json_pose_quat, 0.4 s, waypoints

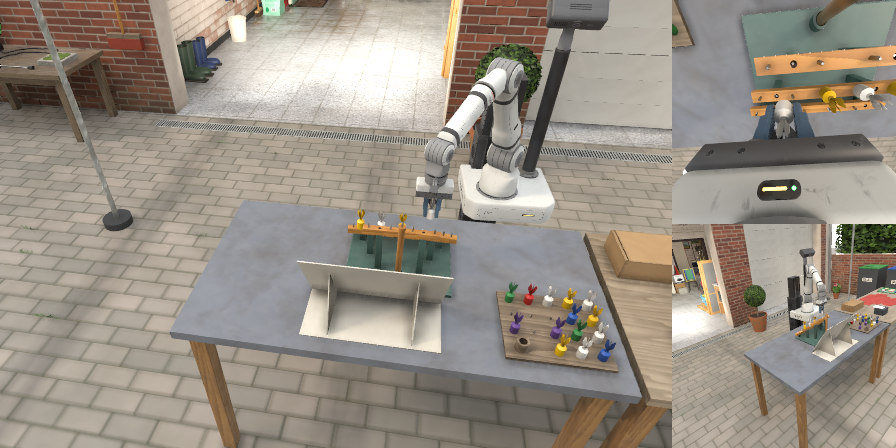R 484 -305 223, 0 1 -100, -5 -100 -1, 25. Base. Camera 1704 -464 1126, -78 -10 -62, -11 99 -1
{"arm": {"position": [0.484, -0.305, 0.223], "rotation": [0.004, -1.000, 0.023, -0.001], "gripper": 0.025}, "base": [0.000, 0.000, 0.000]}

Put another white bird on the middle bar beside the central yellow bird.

{"arm": {"position": [0.473, -0.322, 0.181], "rotation": [-0.001, -1.000, 0.028, 0.003], "gripper": 0.017}}
